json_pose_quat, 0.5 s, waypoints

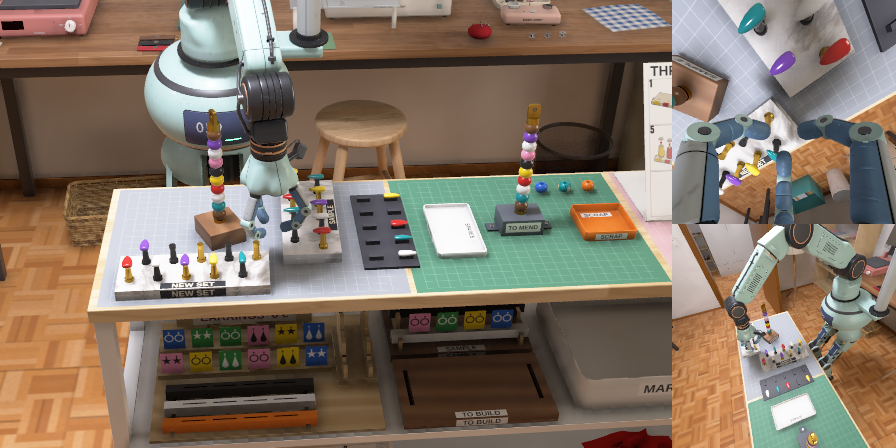R 570 103 84, 0 -1 -100, 92 39 -1, 34, tips 0 -25 132, 21 12 133, -22 13 132. Base. Camera 1926 93 965, -84 8 -54, 8 100 1
{"arm": {"position": [0.570, 0.103, 0.084], "rotation": [0.001, 0.553, 0.833, -0.006], "gripper": 0.034, "thumb": [0.000, -0.025, 0.132], "index": [0.021, 0.012, 0.133], "middle": [-0.022, 0.013, 0.132]}, "base": [0.000, 0.000, 0.000]}

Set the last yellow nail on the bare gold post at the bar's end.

{"arm": {"position": [0.444, 0.244, 0.085], "rotation": [0.000, 0.766, 0.643, -0.002], "index": [0.021, 0.013, 0.133]}}
